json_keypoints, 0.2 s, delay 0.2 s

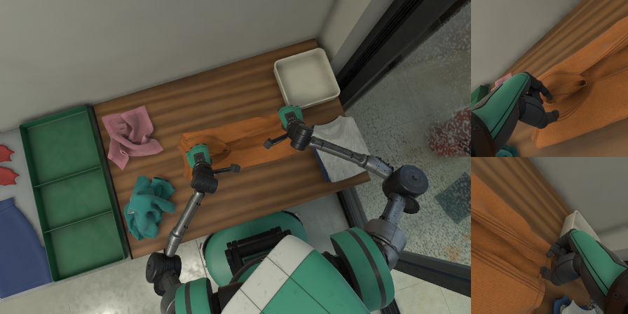R 535 -225 33, -2 -15 -99, 100 -1 -2, 12, tips 15 28 124, 15 66 125, 6 44 74, -10 40 66, -22 39 59. L 498 91 37, 1 -1 -100, -100 1 -1, 13, tips 15 -27 124, 15 -66 125, 6 -43 74, -10 -40 66, -21 -39 59. Base. Camera 290 47 1164, 16 -5 -99, -30 -95 0
{"right": {"points": [537.6, -207.7, 151.6, 519.0, -225.1, 33.3, 551.1, -225.4, 32.6], "thumb": [15.3, 27.7, 124.1], "index": [15.1, 65.8, 125.2], "middle": [6.4, 43.7, 73.8], "ring": [-10.1, 40.3, 66.0], "little": [-21.6, 39.3, 59.3]}, "left": {"points": [496.3, 92.0, 156.8, 481.4, 91.4, 36.6, 514.1, 91.1, 37.0], "thumb": [15.1, -27.1, 124.4], "index": [15.4, -66.4, 125.3], "middle": [6.2, -43.2, 73.7], "ring": [-9.7, -39.9, 65.9], "little": [-21.2, -38.7, 59.2]}, "base": [0.0, 0.0, 0.000]}

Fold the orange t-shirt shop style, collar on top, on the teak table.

{"right": {"points": [541.6, -211.3, 154.0, 496.3, -225.9, 42.7, 527.2, -226.1, 34.8], "thumb": [15.9, 27.1, 124.3], "index": [14.8, 66.1, 125.2], "middle": [6.4, 43.8, 74.0], "ring": [-10.1, 40.3, 65.8], "little": [-21.3, 39.4, 59.1]}, "left": {"points": [482.6, 91.0, 159.4, 446.8, 91.6, 43.7, 478.9, 90.1, 38.3], "thumb": [15.2, -27.4, 124.6], "index": [14.9, -65.7, 125.6], "middle": [6.0, -43.3, 74.0], "ring": [-9.7, -39.9, 66.0], "little": [-21.0, -38.7, 59.3]}, "base": [-0.1, 0.0, 0.000]}
